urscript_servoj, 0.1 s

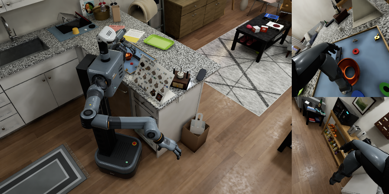R joints 52 93 -52 98 86 -51 19, 627 -446 314, 0 0 -100, 100 7 0, 96, tips 16 -13 122, 29 106 123, 6 107 124, -18 107 121. L joints -50 41 71 56 96 -89 -91, -94 726 93, 0 -1 -100, -100 3 0, 96, tips 17 22 117, 30 -116 118, 6 -117 119, -19 -117 115. Torso joints 839. Base. Camera 739 -1152 1494, -23 66 -71, 95 30 -2
servoj([0.9083, 1.6162, -0.9093, 1.7055, 1.5021, -0.8903, 0.3397]) # right
rq_move(0) # right
set_thumb([0.016, -0.013, 0.122]) # right
set_index([0.029, 0.106, 0.123]) # right
set_middle([0.006, 0.107, 0.124]) # right
set_ring([-0.018, 0.107, 0.121]) # right
servoj([-0.8668, 0.7122, 1.2376, 0.9823, 1.6810, -1.5471, -1.5951]) # left
rq_move(0) # left
set_thumb([0.017, 0.022, 0.117]) # left
set_index([0.030, -0.116, 0.118]) # left
set_middle([0.006, -0.117, 0.119]) # left
set_ring([-0.019, -0.117, 0.115]) # left
set_torso([0.839])
set_base([0.000, 0.000, 0.0000])

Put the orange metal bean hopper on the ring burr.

set_thumb([0.017, -0.012, 0.122]) # right
set_index([0.029, 0.107, 0.123]) # right
servoj([-0.8545, 0.7158, 1.2348, 0.9319, 1.6699, -1.5331, -1.6299]) # left
set_thumb([0.017, 0.023, 0.116]) # left
set_index([0.030, -0.115, 0.117]) # left
set_middle([0.006, -0.118, 0.119]) # left
set_ring([-0.019, -0.116, 0.115]) # left
set_base([0.000, 0.000, 0.0002])
